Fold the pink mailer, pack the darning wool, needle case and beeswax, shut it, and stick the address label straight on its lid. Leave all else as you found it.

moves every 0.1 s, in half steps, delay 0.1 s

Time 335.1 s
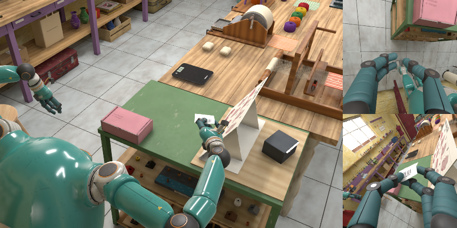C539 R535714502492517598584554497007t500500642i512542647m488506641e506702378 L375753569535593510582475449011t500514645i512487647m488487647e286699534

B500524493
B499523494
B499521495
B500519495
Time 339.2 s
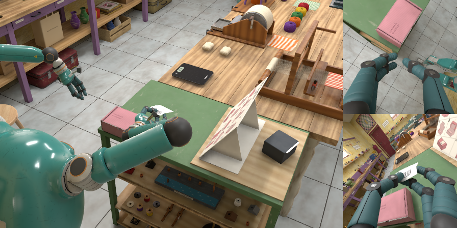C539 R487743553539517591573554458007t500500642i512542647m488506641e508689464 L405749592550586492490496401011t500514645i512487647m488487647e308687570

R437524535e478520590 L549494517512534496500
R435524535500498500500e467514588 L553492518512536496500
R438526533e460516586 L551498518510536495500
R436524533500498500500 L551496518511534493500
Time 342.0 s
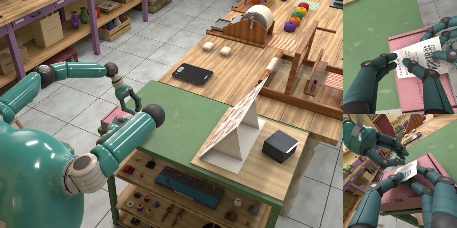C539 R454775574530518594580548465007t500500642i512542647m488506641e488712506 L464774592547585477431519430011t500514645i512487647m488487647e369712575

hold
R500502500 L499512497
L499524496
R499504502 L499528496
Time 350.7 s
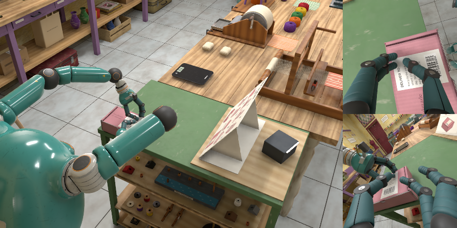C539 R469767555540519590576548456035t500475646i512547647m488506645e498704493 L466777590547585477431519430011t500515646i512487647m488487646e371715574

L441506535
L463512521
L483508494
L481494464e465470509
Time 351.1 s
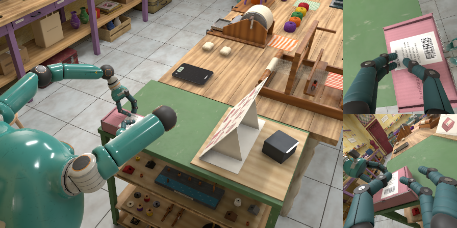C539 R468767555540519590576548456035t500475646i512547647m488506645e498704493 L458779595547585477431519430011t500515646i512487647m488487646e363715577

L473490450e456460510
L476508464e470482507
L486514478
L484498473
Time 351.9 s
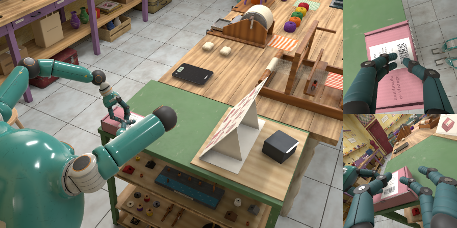C539 R468767555540519590576548456035t500475646i512547647m488506645e498704493 L450779580547585477431519430011t500515646i512487647m488487646e351706580

L499484497
hold
hold
L500500500
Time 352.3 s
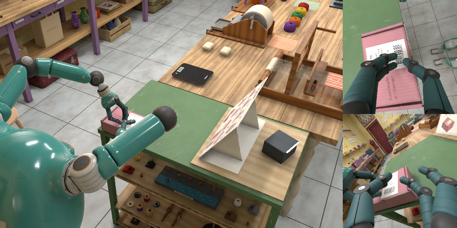C539 R469767555540519590576548456035t500475646i512547647m488506645e499704493 L449777579547585477431519430011t500515646i512487647m488487646e351705579

hold
L500486506
L495456520
L488430534e487470495
L476428545e480470495
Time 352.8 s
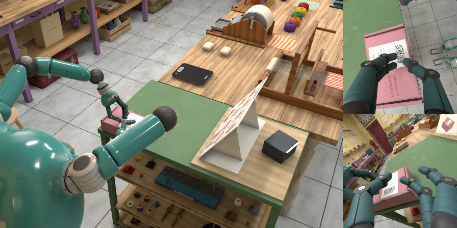C539 R469767555540519590576548456035t500475646i512547647m488506645e499704493 L448770582547585477431519430011t500515646i512487647m488487646e349701579

L467436552
L457444557
L453450558
L451450557
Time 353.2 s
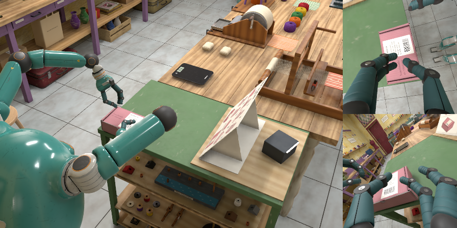C539 R469767555540519590576548456035t500475646i512547647m488506645e498704493 L440757593547585477431519430011t500515646i512487647m488487646e343698579

L453450558
L453450558
L458458549e491486497
L476478526
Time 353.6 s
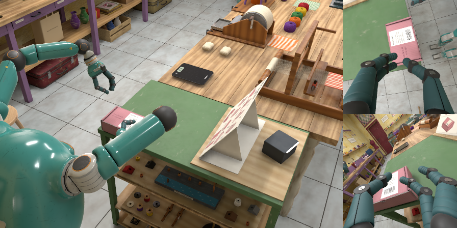C539 R469767555540519590576548456035t500475646i512547647m488506645e498704493 L430746606548585477431519430011t500515646i512487647m488487646e339696579

hold
hold
hold
hold
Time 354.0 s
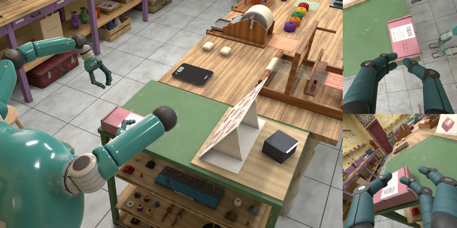C539 R469767555540519590576548456035t500475646i512547647m488506645e498704493 L428744608547585477431519430011t500515646i512487647m488487646e339696579

L532526488
L561552477
L576566471
L573564472
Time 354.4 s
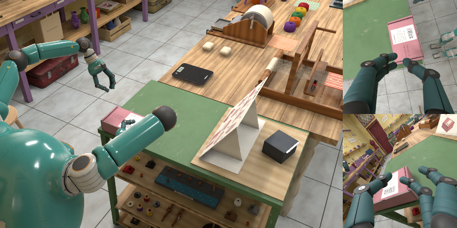C539 R469767555540519590576548456035t500475646i512547647m488506645e498704493 L437752604547585476431519430011t500515646i512487647m488487646e347700579

L566562474
L557560477
L549558481
L541558485e538526494
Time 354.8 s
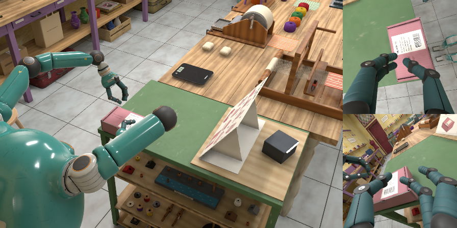C539 R469767555540519590576548456035t500475646i512547647m488506645e498704493 L451767598547585476431519430011t500515646i512487647m488487646e357708578

L537556485
L534552488
L522544493
L508536496
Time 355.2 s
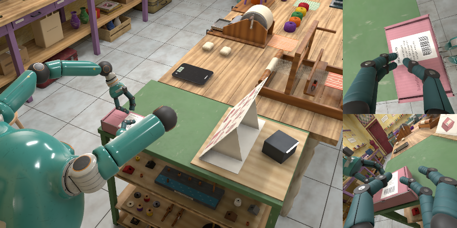C539 R469767555540519590576548456035t500475646i512547647m488506645e499704493 L458778596547585476431519430011t500515646i512487647m488487646e365714577

L500520500
Lm500499501
L498500499
L498490493
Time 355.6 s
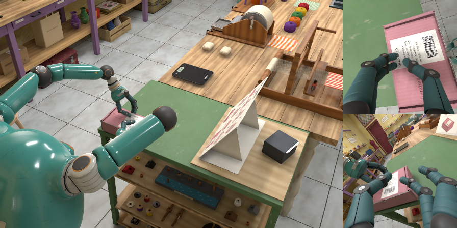C539 R468767555540519590576548456035t500475646i512547647m488506645e499704493 L458779596548585477431520430011t500515646i512487647m488487646e364715577

L502486458m500499501
L505488425
L501508441
L501524479
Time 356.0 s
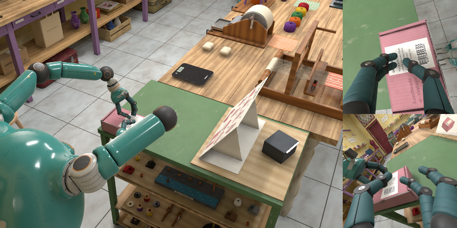C539 R468767555540519590576548456035t500475646i512547647m488506645e499704493 L459778585547585477431519430011t500515646i512487647m488486647e362710578

L500522500
L499508502
L497498501m500499501e505492498
L498488493
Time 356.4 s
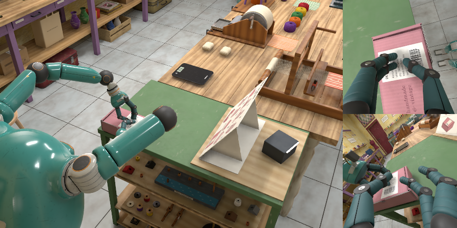C539 R468767555540519590576548456035t500475646i512547647m488506645e499704493 L459779585548585477431520430011t500515646i512487647m488487646e362710577

L502484458
L502492427
L501508441
L501524479
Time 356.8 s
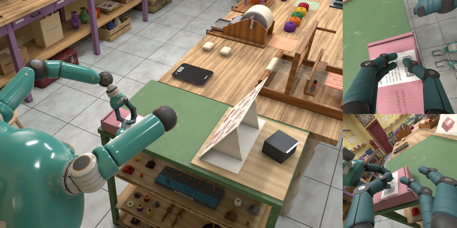C539 R469767555540519590576548456035t500475646i512547647m488506645e498704493 L459777575547585477431519430011t500515646i512487647m488486647e361705577

L501520498
hold
L498496499
L495486502
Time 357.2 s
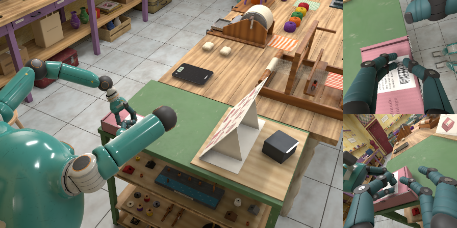C539 R468767555540519590576548456035t500475646i512547647m488506645e498704493 L460779574548585477431520430011t500515646i512487647m488487646e361706577

L481482512
L466490520
L471510517
L489524507
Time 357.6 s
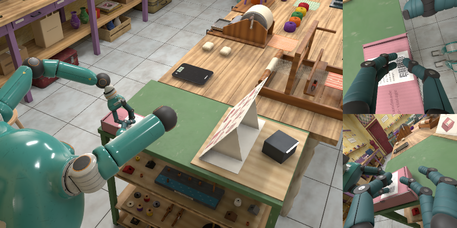C539 R468767555540519590576548456035t500475646i512547647m488506645e498704493 L455777577547585477431519430011t500515646i512487647m488486647e356705578

L500520500
hold
L499496497
L496486501e499484497
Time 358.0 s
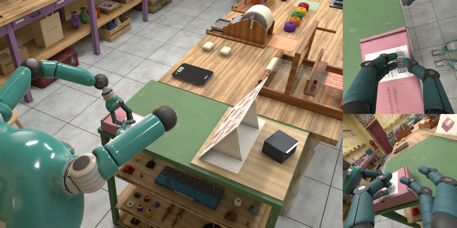C539 R469767555540519590576548456035t500475646i512547647m488506645e498704493 L454779577548585477431520430011t500515646i512487647m488487646e356706579

L482482511
L466490520
L473508516
L490524505
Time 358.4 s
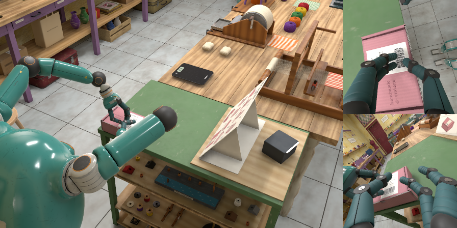C539 R468767555540519590576548456035t500475646i512547647m488506645e499704493 L449778580547585477431519430011t500515646i512487647m488486647e352705579

L500520500
hold
L500496500
L500486500
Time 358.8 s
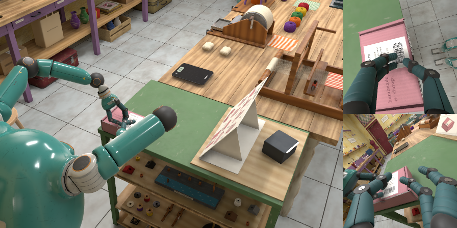C539 R469767555540519590576548456035t500475646i512547647m488506645e499704493 L449780580548585477431520430011t500515646i512487647m488487646e352706580

L502486501
L501492498
hold
hold
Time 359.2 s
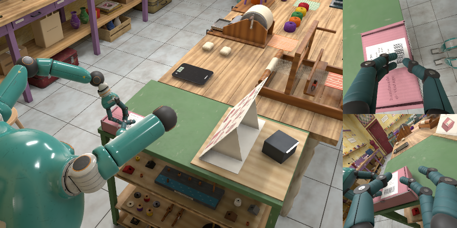C539 R469767555540519590576548456035t500475646i512547647m488506645e499704493 L449777580547585477431519430011t500515646i512487647m488486647e351705579

R518492498t500494500i500483500m500517502 L494458511t500504500i500496500m500496500
R535484497t500485500i500492500m500530502 L486414521t500512500i500487500m500488500
R540478495m500527502e530478449 L474400531t500520500i500479500m500480500e469452491
R540480495m500521500e535490442 L461416539t500522500i500477500m500478500
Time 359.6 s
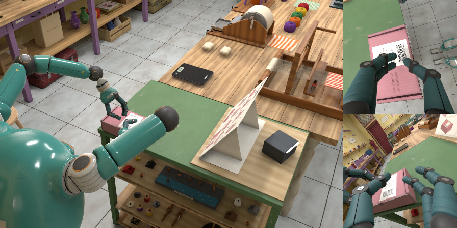C539 R473765554540519590576548456048t500466646i512538647m488524647e502701486 L447765583548585477431519430024t500521646i512480647m488480647e347698578

R539480497e534492440 L446428551
R539480497e530492438 L437438559
R539478497e529494436 L434442562
R542480495 L432442561m500498500
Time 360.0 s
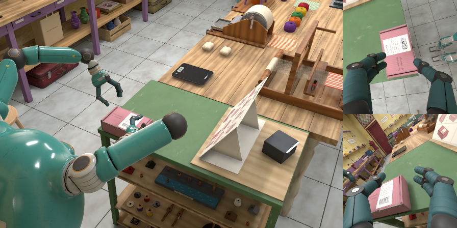C539 R482760553540519590576548456062t500460646i512539647m488539647e509699473 L435750594548585477431519430061t500540646i512461647m488462647e338694578

R542480495 L433444559
R537478498e518492443 L438446557
R522488497 L462466536
L487488513
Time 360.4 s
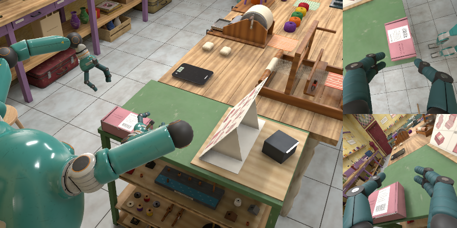C539 R490756552540519590576548456062t500460646i512539647m488539647e512698462 L421739606548585477432519430062t500540646i512461647m488461647e332693578

R502500501
hold
R500500500
hold
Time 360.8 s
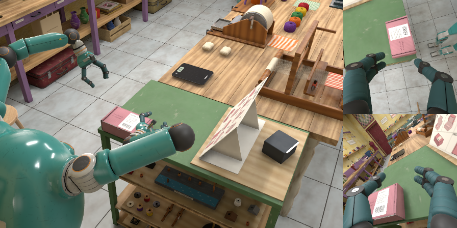C539 R490756552540519590576548456062t500460646i512539647m488539647e512698462 L421738607547585477431519430062t500540646i512461647m488461647e332692577

hold
hold
hold
hold
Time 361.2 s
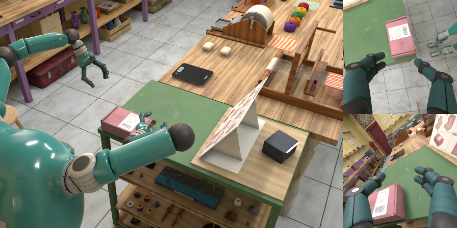C539 R490756552540519590576548456062t500460646i512539647m488539647e512698462 L421738607547585477431519430062t500540646i512461647m488461647e332692577

hold
hold
hold
hold
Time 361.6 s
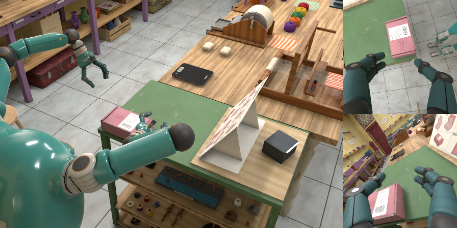C539 R490756552540519590576548456062t500460646i512539647m488539647e512698462 L421738607547585477431519430062t500540646i512461647m488461647e332692577

done
